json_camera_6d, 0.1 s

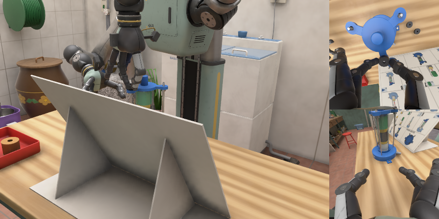R -186 -41 1074, 57 60 -57, -79 20 -58, 70, tips 0 -44 145, 23 103 129, 0 43 146, -23 102 129. L -91 -73 839, -2 93 36, 60 30 -74, 21, tips 0 20 144, 23 -91 139, 0 -19 146, -23 -91 139. Camera 438, 2 -94 -35
{"right": {"position": [-0.186, -0.041, 1.074], "rotation": [0.232, -0.779, -0.582, -0.791, 0.197, -0.579], "gripper": 0.070, "thumb": [0.000, -0.044, 0.145], "index": [0.023, 0.103, 0.129], "middle": [0.000, 0.043, 0.146], "ring": [-0.023, 0.102, 0.129]}, "left": {"position": [-0.091, -0.073, 0.839], "rotation": [0.802, -0.200, 0.563, 0.597, 0.298, -0.745], "gripper": 0.021, "thumb": [0.000, 0.020, 0.144], "index": [0.023, -0.091, 0.139], "middle": [0.000, -0.019, 0.146], "ring": [-0.023, -0.091, 0.139]}}

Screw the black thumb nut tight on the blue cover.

{"right": {"position": [-0.186, -0.041, 1.075], "rotation": [0.232, -0.779, -0.582, -0.791, 0.197, -0.579], "gripper": 0.070, "thumb": [0.000, -0.046, 0.145], "index": [0.023, 0.103, 0.129], "middle": [0.000, 0.043, 0.146], "ring": [-0.023, 0.102, 0.129]}, "left": {"position": [-0.091, -0.073, 0.839], "rotation": [0.889, -0.150, 0.432, 0.457, 0.327, -0.827], "gripper": 0.022, "thumb": [0.000, 0.020, 0.144], "index": [0.023, -0.092, 0.138], "middle": [0.000, -0.019, 0.146], "ring": [-0.023, -0.093, 0.138]}}
